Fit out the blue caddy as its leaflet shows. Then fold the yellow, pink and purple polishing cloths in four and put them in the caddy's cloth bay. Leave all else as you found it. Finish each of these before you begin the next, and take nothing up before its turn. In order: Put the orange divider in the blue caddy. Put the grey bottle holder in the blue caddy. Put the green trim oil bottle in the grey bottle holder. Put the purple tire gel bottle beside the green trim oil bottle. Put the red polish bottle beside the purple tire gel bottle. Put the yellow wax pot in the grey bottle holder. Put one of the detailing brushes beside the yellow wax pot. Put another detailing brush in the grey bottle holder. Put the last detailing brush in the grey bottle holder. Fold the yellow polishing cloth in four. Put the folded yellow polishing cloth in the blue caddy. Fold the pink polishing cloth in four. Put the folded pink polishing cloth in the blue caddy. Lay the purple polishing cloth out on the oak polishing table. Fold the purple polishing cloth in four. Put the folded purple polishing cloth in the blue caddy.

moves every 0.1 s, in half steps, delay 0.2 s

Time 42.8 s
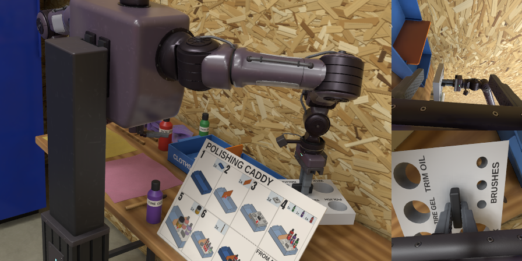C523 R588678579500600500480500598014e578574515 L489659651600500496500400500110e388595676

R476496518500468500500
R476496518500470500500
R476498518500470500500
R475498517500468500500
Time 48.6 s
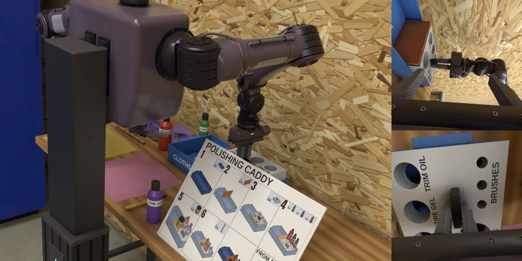C523 R550687629500600500420500440014e570573572 L489659651600500496500400500110e388595676

R501508497
R499508496
R499508496
R501506497
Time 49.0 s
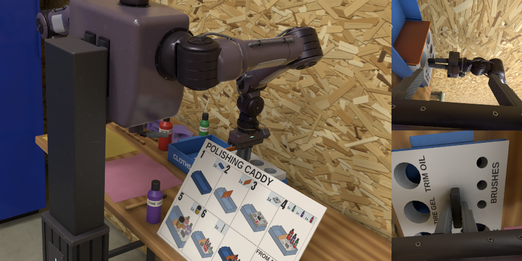C523 R551689629500600500420500440014e569574573 L489659652600500496500400500110e388595676

R499506498
R499508498500500500500
R501508497
R501508497
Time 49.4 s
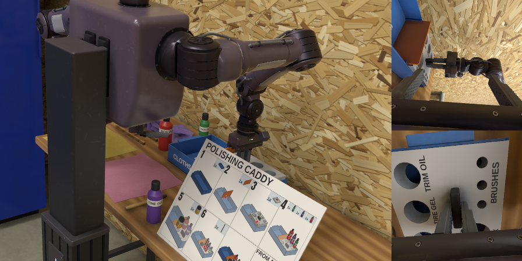C523 R550691629500600499420500440014e569576574 L489659651600500496500400500110e388595676

R498508497
R498508497
R501506497
R501506497
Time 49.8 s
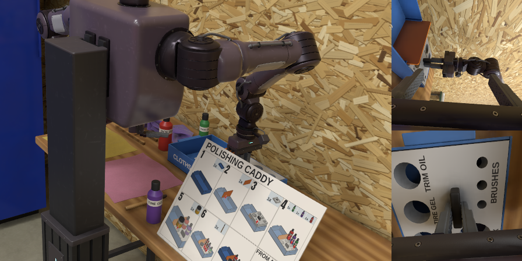C523 R550694629500600499420500440014e569578574 L489659651600500496500400500110e388595676

R501508497
R501508497
R499508496
R498508497
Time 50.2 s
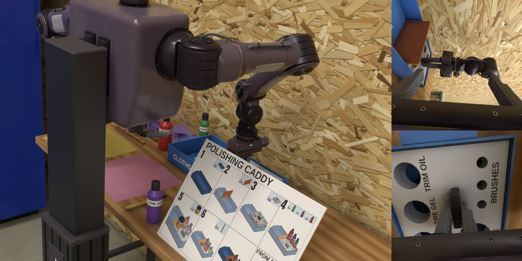C523 R551696629500600499420500440014e568579575 L489659652600500496500400500110e388595676

R499508498
R501508497
R501508497
R501508497
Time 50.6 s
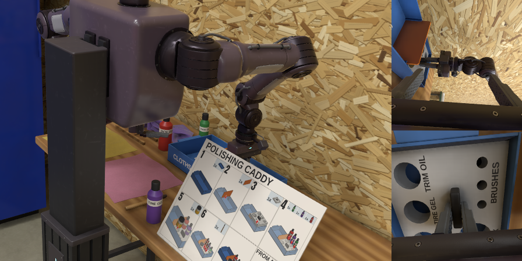C523 R551699629500600499420500440014e568581575 L489659652600500496500400500110e388595676

R499506496
R498506497
R498508497
R501496497
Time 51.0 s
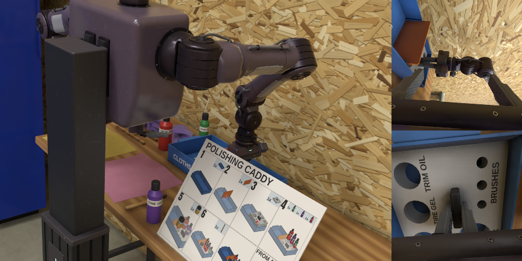C523 R551700629500600500420500440014e568582575 L489659651600500496500400500110e388595676

hold
hold
R498498497
hold
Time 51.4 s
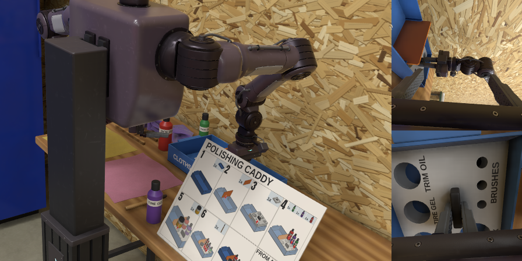C523 R551700629500600499420500440014e568582575 L489660652600500496500400500110e388595676

hold
R501498497500500500526
R501498497
hold
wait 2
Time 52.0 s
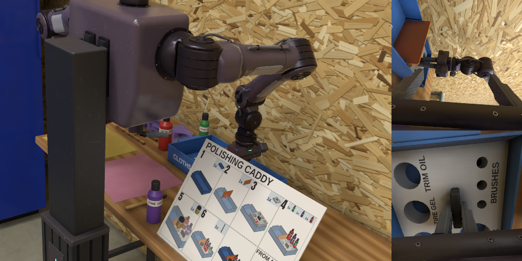C523 R550700629500600500420500440014e568582575 L489659651600500496500400500110e388595676

hold
hold
hold
hold
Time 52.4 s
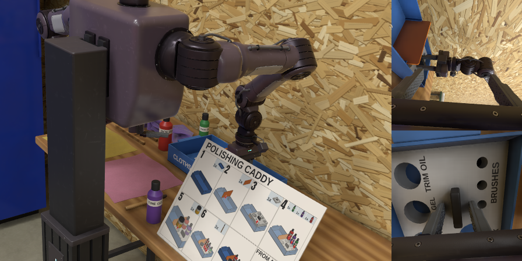C523 R551700629500600499420500440040e568582575 L489659651600500496500400500110e388595676

hold
R498492497 L501496502498498501500
R498482497 L502496506494494502496
R501472497 L504494509489490502500
R502466496500502500500 L506492513488488503493
R504460492500508500500 L505490518483486504500
R505460489500512500500 L506490523480484506496
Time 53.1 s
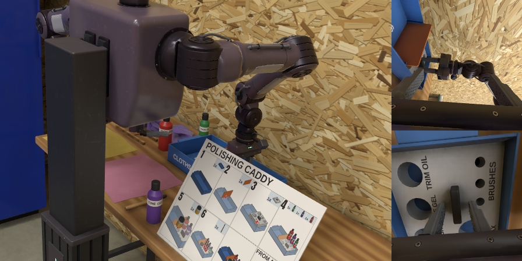C523 R551696629500600499420500440040e569578574 L489659654600501501501400506109e387594676

R508462490500518500500 L509488523480482506500
R512466485500526500500 L509488523479482505496
R515470483500530500500 L507490524479482505500
R516474482500534500500 L507490524480482506496
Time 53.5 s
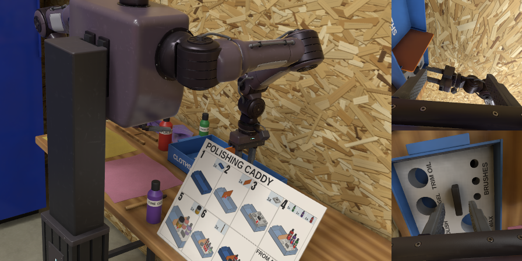C523 R552687628500600499413500450040e571574569 L491657659599506513503402521095e386592675

R516474482500536500500 L506490523480482506500
R516474482500536500500 L506490523480482506497
R515476480500534500500 L506490523480480506500
R515476480500534500500 L506490523480480506496
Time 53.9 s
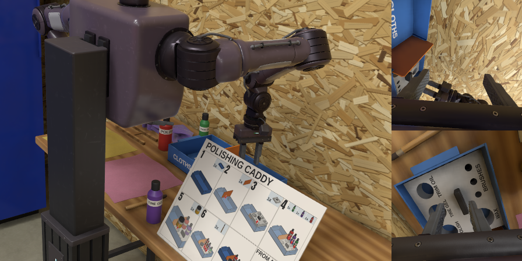C523 R556681624500600499403500475040e574572563 L492655665596514525504407537088e384590675

R515476480500536500500 L507490522480482506500
R516476482500536500500 L507488522479482505496
R517476479500534500500 L506490523479482505500
R517476479500536500500 L506490523480482506497
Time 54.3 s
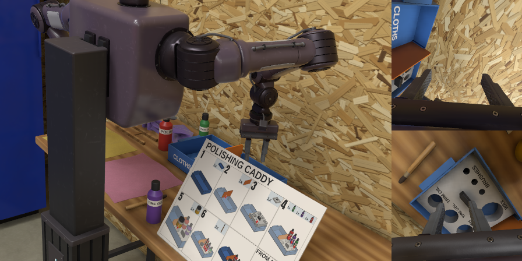C523 R559676620500600500400500502040e577571557 L494653671591523536501414552080e383588674

R516474482500536500500 L505490521480482506500
R516476482500534500500e506490477 L505492521480482506496
R516476482500534500500e504486478 L505492521480482506500
R517478479500536500500 L506492523479482505500
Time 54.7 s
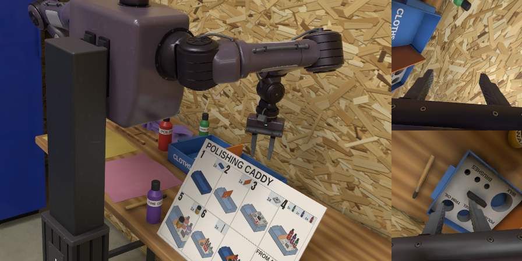C523 R563671617500600500404500529040e578569551 L495651677584533544496424565073e382585674

R515480480500536500500 L507494522479482505500
R518482480500536500500 L509498523480482506496
R519486478500534500500 L510502525480482506500
R517490479500534500500 L511506527480482506500
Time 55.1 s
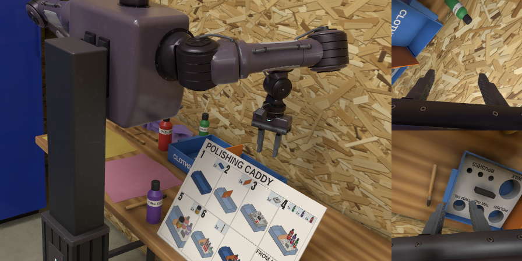C523 R566667613500600500414500551040e579568547 L497650681577542548490434574073e381583673

R517490479500536500500 L514510527480482506500
R517492479500536500500 L515512529479482505500
R517492479500534500500 L515512529477482506500
R519492478500534500500e500490483 L514512527478482507497
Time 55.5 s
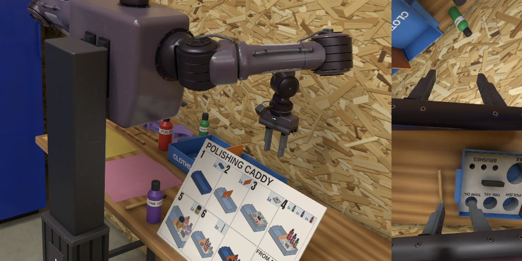C523 R571664608500600500434500575040e580569539 L500652689567555551481447582069e384583675

R520492479500536500500e500490486 L514512527478482507500
R517492479500536500500e500498483 L514512527477482506496
R517492479500534500500e500502483 L512514528478482507500
R519490478500534500500e499494484 L512512528480482506500
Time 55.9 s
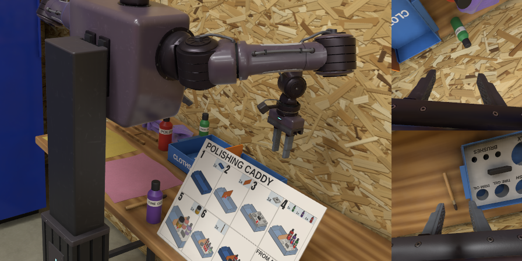C523 R575662604500600500457500590040e580568534 L504654696557565550471460587069e391585680

R517490479500536500500e498492487 L514512527480482506500e553508525
R517492479500536500500 L514512527478482507500
R517494479500534500500 L514510527477480506500
R517494479501536502500 L512512525479480505497
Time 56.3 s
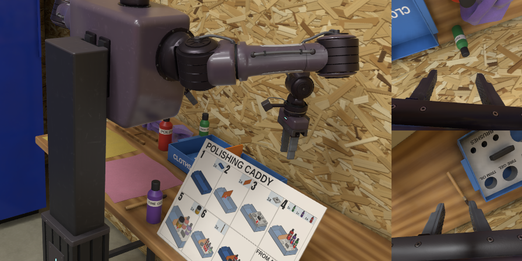C523 R579661600499600500483500599040e580567530 L507657703547575545461472588065e401587685

R517494479502536503500 L514512527480482506500
R517494479501534504500 L515510526480482506500
R515494480502534506500 L515508526480482506500
R514496481503534508500 L514510527480482506500
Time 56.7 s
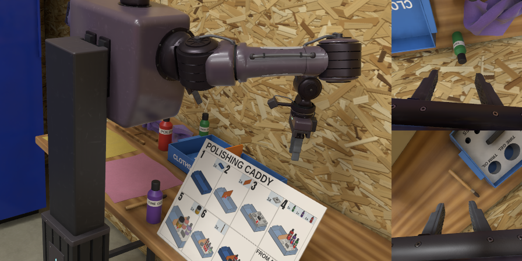C523 R584660596498600501511499599040e580568524 L511660710538584538449484585062e411588688

R515498480504534509500 L514510524480482506500
R515496480506534508500 L515512522482484505497
R515496480506534508500 L513516520485488503500
R514496481503534508500 L511520517489490502495
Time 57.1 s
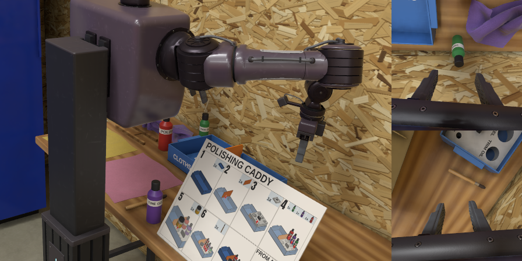C523 R587659592492600505537498593040e579570517 L514663716529591529438495578062e422590690

R515496483503534508500 L507524514492492503500
R515496483504532509500e495500479 L509526513496496501500
R513498484504528507500 L507526510
R511496488503524505500 L503522505500500500500
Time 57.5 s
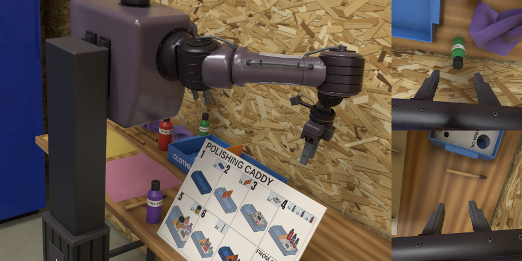C523 R591658588488599511560499580040e577571511 L517668720525594523433499574057e428592690

R505498489501518504500 L501516502
R504498492502512503500 L503512501500500500497e514498500
R501498494501506502500 L501506502500500500497
L498498501502500499497
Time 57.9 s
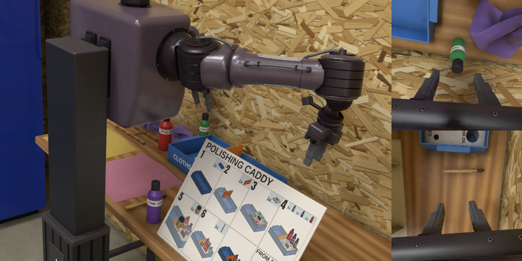C523 R594658586486598515572500569040e576572508 L518673721525594523433500574057e430593689

R497498499 L496498498500500500497
hold
hold
hold
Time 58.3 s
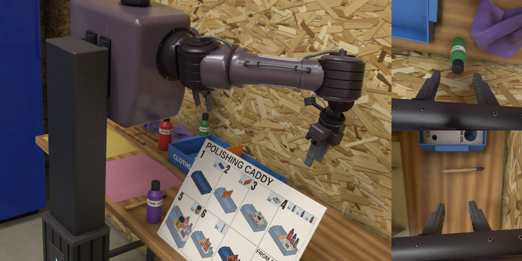C523 R594658585486598515574500568040e576572508 L519673721525594523432500574054e430593689

hold
hold
R497498499 L496498501
R496498501
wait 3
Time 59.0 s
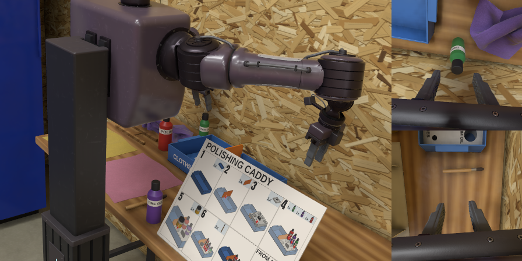C523 R594658585486598515574500568040e576572508 L518673721525594523432500574054e430593690

L499504498
L500508500
L501514502
L502518503502500499497
L503522505
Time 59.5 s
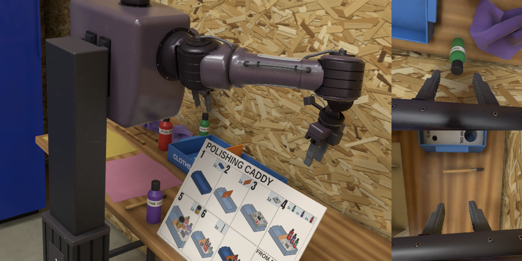C523 R594658585486598515574500568040e576572508 L519674722525594523432500574054e430593689

L506524505
L506526505
L504528507
L503524505
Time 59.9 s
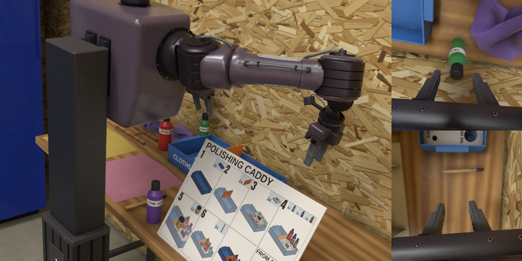C523 R594658585486598515574500568040e576572508 L520680723525594523433500574051e433596689

L502518503500500500497
L501512502
L500508500
L500504500
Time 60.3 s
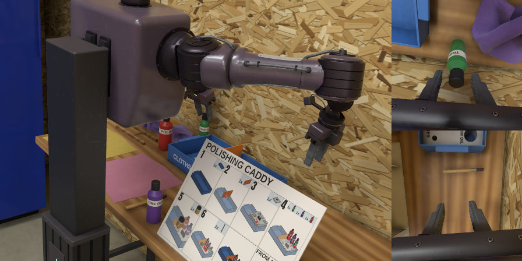C523 R594658585486598515573500568040e576572508 L521685725525594523432500574048e435598688

hold
hold
hold
L496498498501500497460
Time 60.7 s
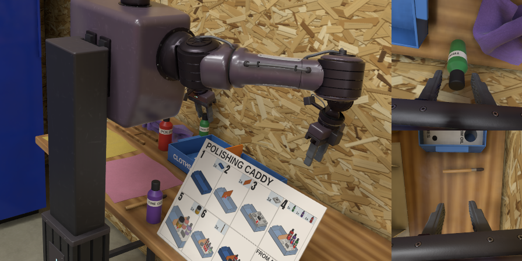C523 R594658585486598515574500568040e576572508 L522686725525594523432500574048e436598688

L496498498501500497460
L497498499500500500460
hold
L501498497500500500460
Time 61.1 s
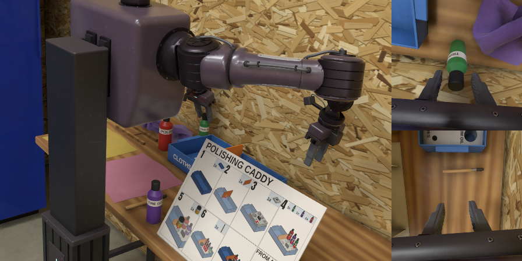C523 R594658585486598515574500568040e576572508 L521686725526594523432500574043e435598688

L499498498500500500471
hold
hold
hold
hold
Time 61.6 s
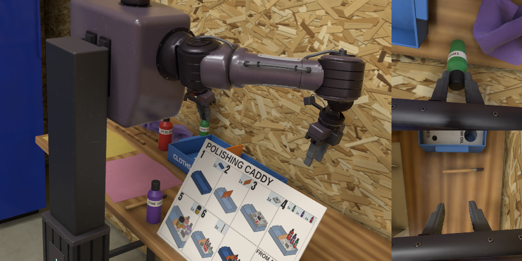C523 R594658585486598515573500568040e576572508 L522686725525594523432500574024e435598688

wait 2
L498494497
L496488498
L496480498
L495472496
L493458493
L492446491
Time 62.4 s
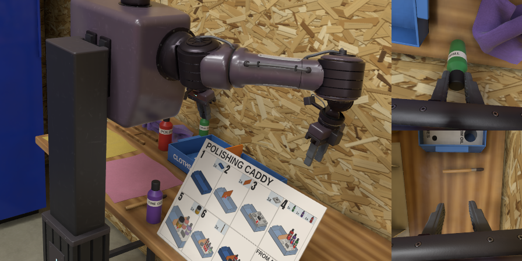C523 R594658586486598515574500568040e576572508 L521684724525594523433500574024e434597688

L490436490
L491432487e495472506
L494430480e495470506
L498432472500502500500
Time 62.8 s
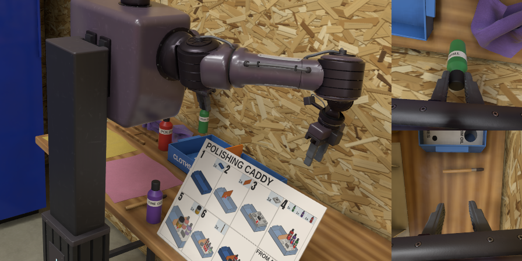C523 R594658585486598515573500568040e576572508 L520671723526594523432500574024e430592690

L506442462500506500500
L515454454500508500500
R499500498 L525468444500510500500
L533482434500512500500
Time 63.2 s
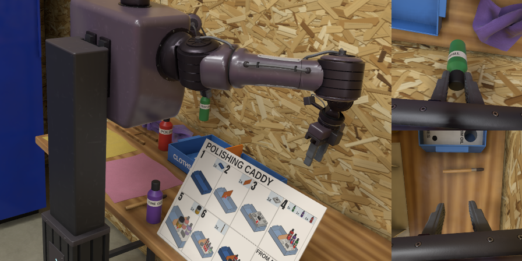C523 R594658585486598515574500568040e576572508 L521658716526594523435500576024e430588690

L539490430500514500500e540490499
L544494426500516500500e545484499
L543496425500516500500e548488496
L542498423500514500500e552488494
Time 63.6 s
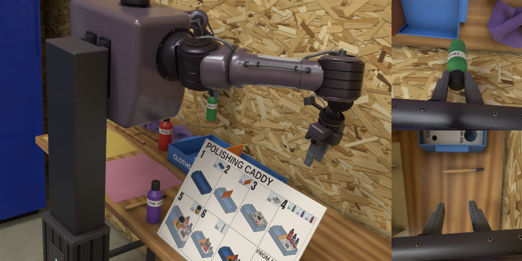C523 R594658585486598515574500568040e576572508 L529654702528594520442500582024e437586690

L540496424500514500500e555482492
L540496424499516498500
L542496426499516498500
L542496426500514500500e560492481
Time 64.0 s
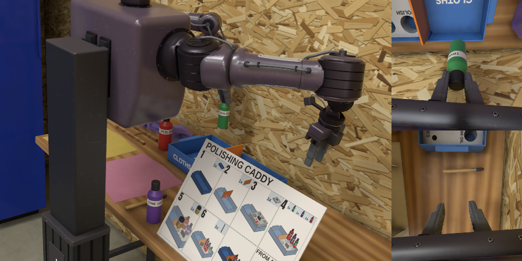C523 R594658585486598515573500568040e576573508 L539654685530594517452500588024e448583689

Re503494508 L542496426500514500500e560476481
L542498423500516500500e559484480
L540498424500516500500e558498475
L542492426499516498500
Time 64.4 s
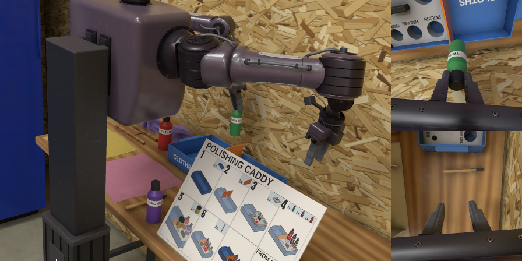C523 R594659585486598515574500568040e576572508 L549654668532594513463500593024e460580684

L540496427500514500500
L540496427500514500500
L540498427500516500500
L540502427499514498500
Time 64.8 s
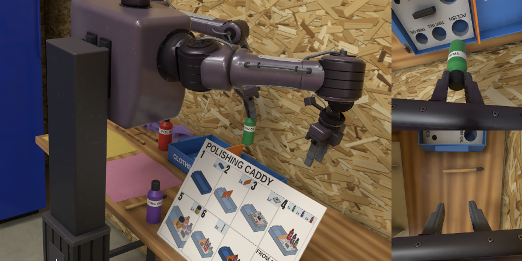C523 R594658585486598515574500568040e576572508 L559654651533594509474500597024e473580677

L537510434499512498500
L536518442502510499500e546504457
L529526454502506499500
L521532464499504498500
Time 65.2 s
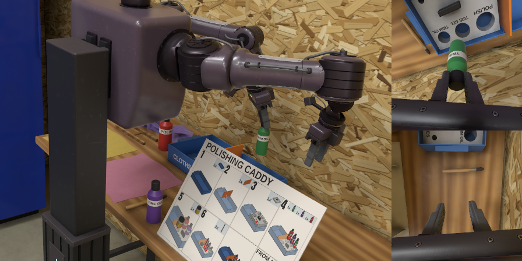C523 R594658585486598515574500568040e576572508 L569656636534594505484500599024e483582668

L513538477
L507540488
L501540494
L496536498
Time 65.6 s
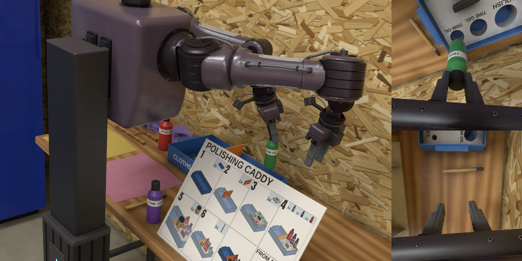C523 R594658585486598515574500568040e576572508 L574663629534594505487500599024e487585664

L496530498
L497524499
L496518501
L496512501
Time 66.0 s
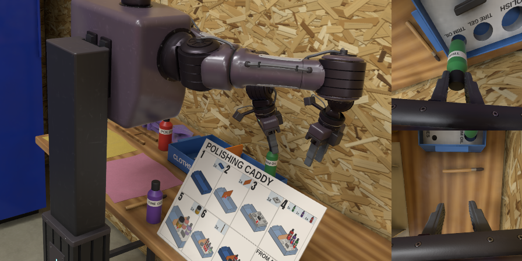C523 R594658585486598515573500568040e576572508 L574672628534594505486500599024e488590662

hold
hold
hold
hold
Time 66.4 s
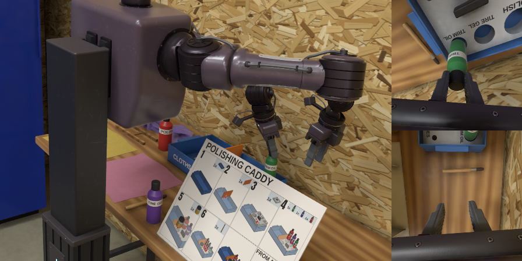C523 R594658585486598515574500568040e576572508 L574674628534594504487500599024e488591662

hold
L496496501
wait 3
L496498501
L497498502
L497500502
L497502502
L498506501
L497508499
